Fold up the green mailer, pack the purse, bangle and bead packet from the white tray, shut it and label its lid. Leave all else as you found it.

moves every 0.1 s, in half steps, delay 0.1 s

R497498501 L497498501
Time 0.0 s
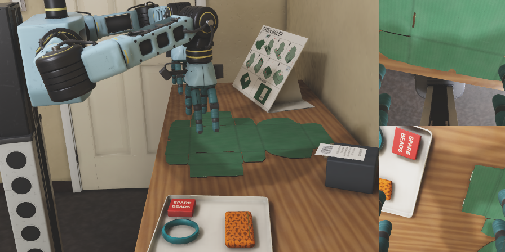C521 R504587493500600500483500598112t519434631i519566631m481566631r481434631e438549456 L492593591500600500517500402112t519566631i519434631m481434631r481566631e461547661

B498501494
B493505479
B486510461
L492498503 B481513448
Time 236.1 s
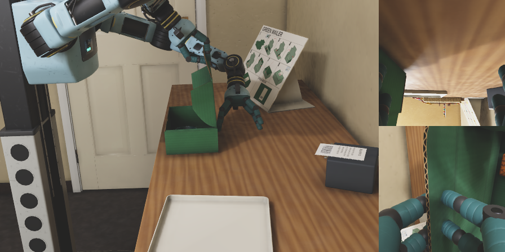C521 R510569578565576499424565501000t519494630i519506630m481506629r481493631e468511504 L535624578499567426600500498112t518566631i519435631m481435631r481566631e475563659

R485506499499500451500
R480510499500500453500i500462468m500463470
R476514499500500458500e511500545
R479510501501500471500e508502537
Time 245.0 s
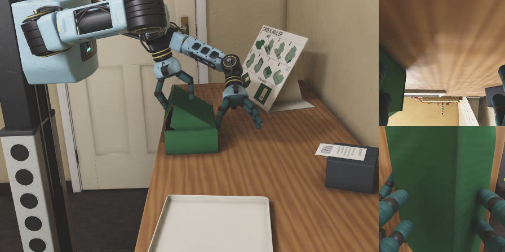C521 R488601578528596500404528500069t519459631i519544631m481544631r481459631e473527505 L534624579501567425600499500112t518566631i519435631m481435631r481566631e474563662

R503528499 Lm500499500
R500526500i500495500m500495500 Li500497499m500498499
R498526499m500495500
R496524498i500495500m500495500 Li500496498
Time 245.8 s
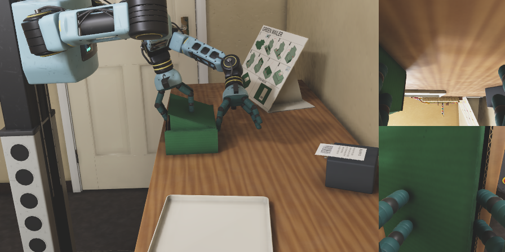C521 R487610578525597499403525500067t519459631i519542631m481542631r481459631e475531507 L534624579501567425600499500112t518566631i519436632m481435632r481566631e474563662

R500510500501500521500
R500512500501500521500i500495500m500495500 Li500494497m500496498
R498510499500500522500r500500501
R496510498500500522500i500495500
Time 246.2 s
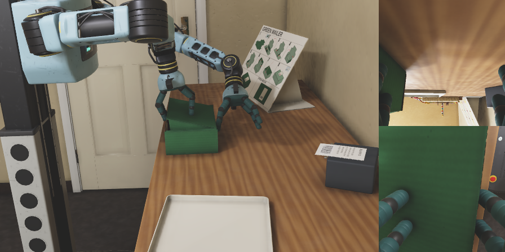C521 R487612578514599500401514500068t519458631i519542631m481542631r481459631e475533506 L534624579501567425600499500112t518566631i519436632m481435632r481566631e474563662

R496512500500500522500i500495500m500495500 Li500493497m500495498
R494514499499500520500
R496512500500500513500
R496508498i500498500m500499500 Li500494498
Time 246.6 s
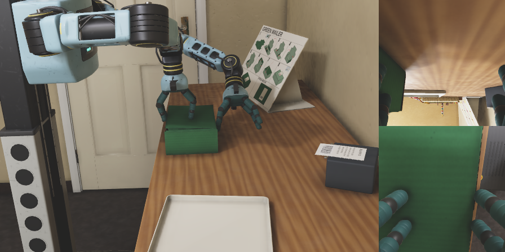C521 R486614578502600500400502500066t519458631i519540631m481540631r481458631e475535506 L534624579501567425600499500112t518566631i519434631m481434631r481566631e474563662

Ri500502500m500503500
R496500498i500504500 Lm500498499
R498490499m500503500 Lm500499499
R498478499 L497498501i500497499
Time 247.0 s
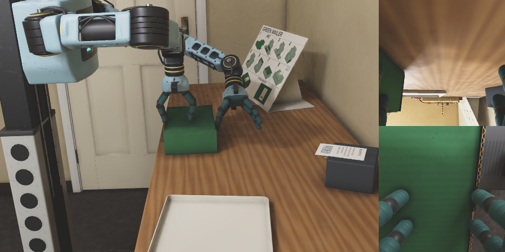C521 R486614578500600500400500500065t519458631i519539631m481540631r481459631e475536506 L534624579501567425600499500112t518566631i519432631m481432630r481566631e474563662

R498468499 L503496504i500498499m500502501
R497464501499500502500 L509494504
R497462501 L511494505i500502501m500502501
R497466501 L511494505i500504501
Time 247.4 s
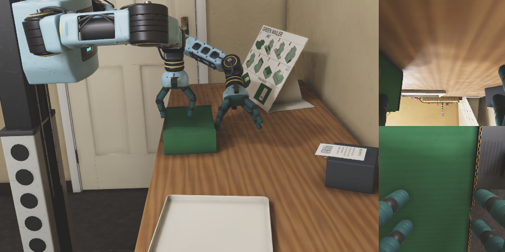C521 R486611578499600500400499500067t519458631i519541631m481541631r481458632e475534505 L534624579501567425600499500112t518566631i519430630m481432630r481566631e474563662

R498476499 L507496504500500500500
hold
hold
hold
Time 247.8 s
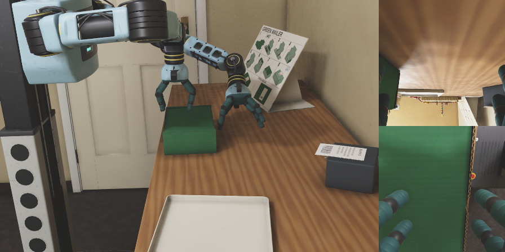C521 R486605578498600500400498500067t519458631i519541631m481541631r481458632e474532505 L537623580500567425600500500112t518566631i519434631m481434631r481566631e474563660

R498498499 L498498499
R498490499e501484503 L497490501e503490495
R498472499e501468503 L497472501e503474495
R497454501e501454503 L497454501e502456496
R497440501e500446500 L496440498e502446496
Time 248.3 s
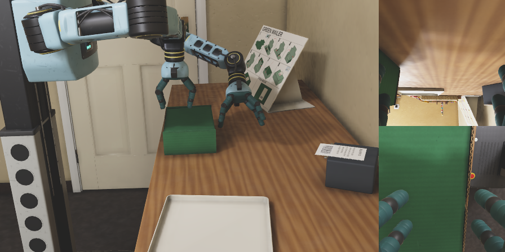C521 R486603578498600500400498500067t519458631i519541631m481541631r481458632e474530505 L537620580500567425600500500112t518566631i519434631m481434631r481566631e475561660

R497434501e500442500 L496434498e503442499
R498440499e500446500 L498438499e502446496
R498448499e500450500 L497446501e501450494
R498462499e502456501 L497460501e501456489
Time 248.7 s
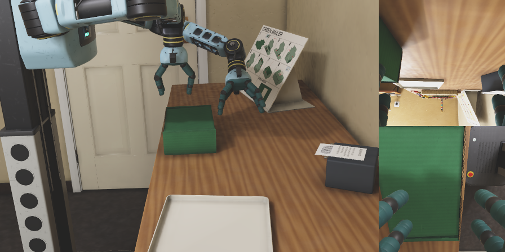C521 R486592578498600500400498500067t519458631i519541631m481541631r481458632e474520505 L537609580500567425600500500112t518566631i519434631m481434631r481566631e475551661

R498478499 L497476501
hold
hold
hold
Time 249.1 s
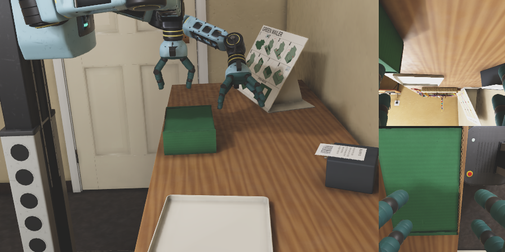C521 R486588578498600500400498500067t519458631i519541631m481541631r481458632e474514505 L537606580500567425600500500112t518566631i519434631m481434631r481566631e475545660

R522496477517506497500t500512500i500488500m500488500r500511500 L496486513503502499500t500488500i500513500m500512500r500488500
R549494455536512495500 L493476528507504499500
R568496438554520495500t500512500i500488500m500488500r500511500 L488476543519508494500t500489500i500512500m500512500r500489500
R574500431564526496500t500512500i500488500m500488500r500512500 L484482548530514488500t500490500i500511500m500511500r500490500
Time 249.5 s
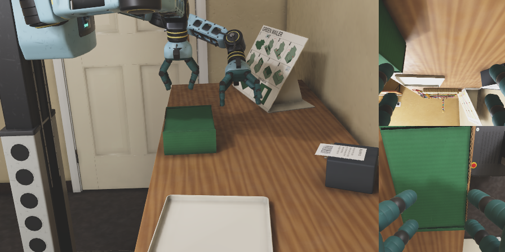C521 R491587574500599513400499504048t519468631i519532631m481532631r481467632e472515498 L536603583500568427600499499095t518555631i519445631m481444631r481556632e474544662

R574504431568532493500t500512500i500488500m500488500r500513500 L479488552538518485500t500489500i500512500m500511500r500489500
R574506431567534490500t500511500i500487500m500488500r500513500 L476490553541522484500t500489500i500512500m500511500r500489500
R572508435563534484500t500505499i500492498m500493498r500508498 L470488548536534482500t500490500i500512500m500511500r500490500
R572510435559532480500t500515494i500478491m500478491r500523491 L464484538528548480500t500489500i500512500m500511500r500489500
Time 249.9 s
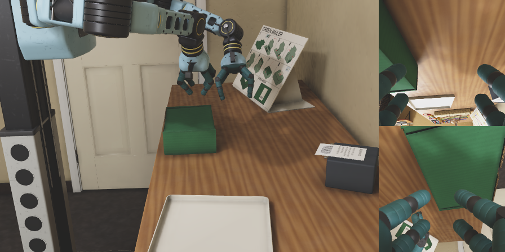C521 R503588564508588546402498520024t519481631i519521631m481520631r481479632e457524476 L534602591500581442599492489073t518544632i519456631m481454631r481546632e475536668

R574512436552530474500t500506498i500492497m500492497r500509497 L460482532521558479500t500489500i500512500m500511500r500489500
R573516438546528469500t500512496i500482493m500482493r500519492 L457480528519562480500t500489500i500512500m500511500r500489500
R572518439540526464500t500494503i500508504m500508504r500492504 L456480530519562480500t500488500i500512500m500512500r500488500
R572522439533528460500 L456480530520562481500t500487500i500512500m500512500r500488500
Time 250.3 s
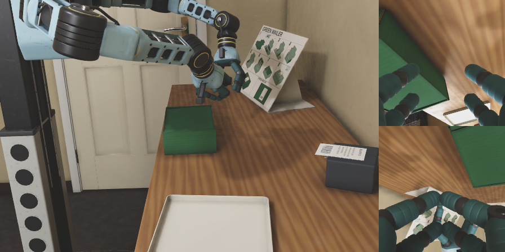C521 R518590552532563571408503539000t519492628i519505626m481506627r481494627e444532467 L526599598494590457586483453043t518530632i519471631m481468631r481532632e474531672

R572524439517534461500 L455480529520564481500t500494500i500506500m500512500r500488500
R571526441502542463500 L457480528519562480500t500495500i500506500m500506500r500493500
R566524452493542470500m500502501 L458480526518558482500t500498499i500502499m500502499r500498499
R559520462487538472500e555448520 L464482525517552484500t500493497i500509497m500507497r500492497
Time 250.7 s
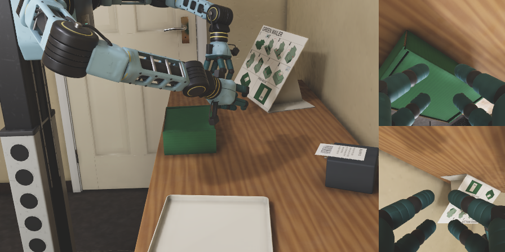C521 R530593542556548568418517555013t519485631i519514630m481514630r481486631e439539466 L520596603492595469564481425025t518520632i519479631m481479632r481521632e473527675

R559520462480536472500e572428531 L464484525516552486500t500499500i500502500m500502500r500498500
R565524449467536471500e576436541 L461484525517556484500r500499500
R567526444454536475500e572452548 L457482528518558482500m500499501
R561522452445532484500e572458557 L455480529519560480500e489472519
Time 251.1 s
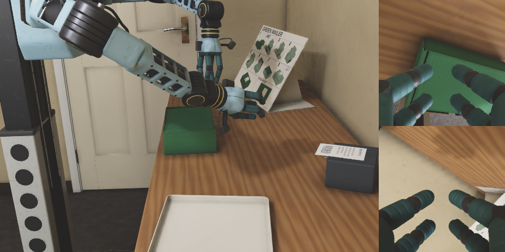C521 R543598532579542545440540569014t519485631i519515631m481515631r481485631e448530470 L513593608495598482529485406019t518518631i519483631m481482631r481518631e471523678

R554520462439528493500e571462564 L462482524515552483500i500499500e490474515
R550516466438526499500e565470567 L475488515509532491500
R549518468437526501500e562488573 L488496507504514497500
R548522470437526501500e555506574
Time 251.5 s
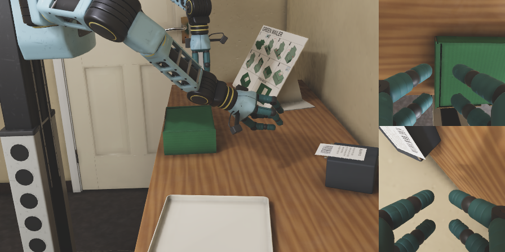C521 R553602523587548515454566560014t519485631i519515631m481515631r481485631e460524479 L507590612500600491501491400020t518518631i519482631m481482631r481518631e469518682

R550526471437526501500e551524578
R549530473439526502500e542544578
R549532473439526502500e537564585
R548534474440526500500e528582594
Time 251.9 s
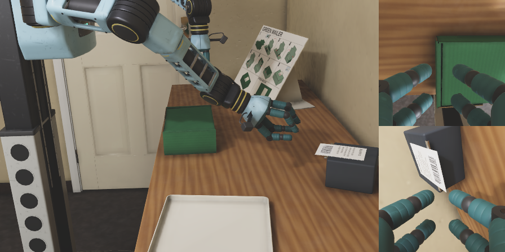C521 R563607516586548483461584538014t519485631i519515631m481515631r481485631e468527491 L507590612500600491500491400021t518518631i519482631m481482631r481518631e469518682

R539530479449522500500e518580587
R520520492469514500500
R504508500
hold
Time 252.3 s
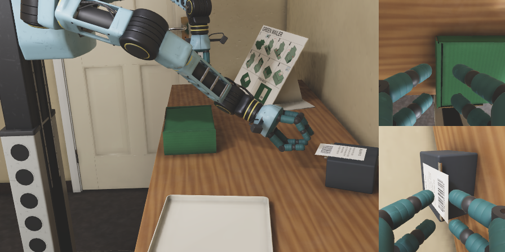C521 R569612511582541460463591518014t519485631i519515631m481515631r481485631e472539504 L507590612500600491500491400021t518518631i519482631m481482631r481518631e469518682

hold
hold
hold
R510510498
